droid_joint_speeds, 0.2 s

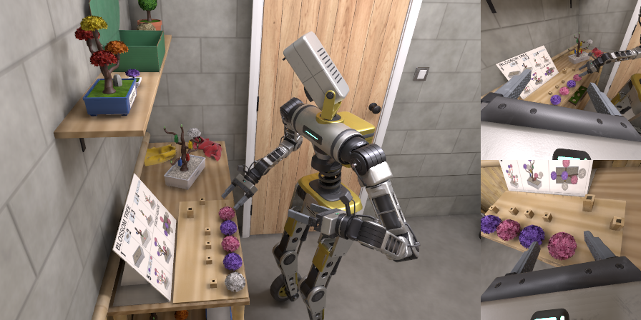R joints -31 28 -16 129 -11 -40 -148, 353 -192 96, 81 14 -57, 17 -99 0, 86. L joints -10 40 41 122 -58 86 -67, 327 274 384, 35 -92 -19, -91 -28 -31, 110. Torso joints 476. Base. Camera 861 902 1034, -39 -77 -51, -90 43 3

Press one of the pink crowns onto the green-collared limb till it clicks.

[0.08, 0.04, -0.16, -0.07, -0.16, 0.01, 0.15, 0.21, -0.01, -0.01, 0.00, -0.01, 0.00, 0.01, -0.02, 0.00, 0.006, 0.000, 0.000, 0.00]
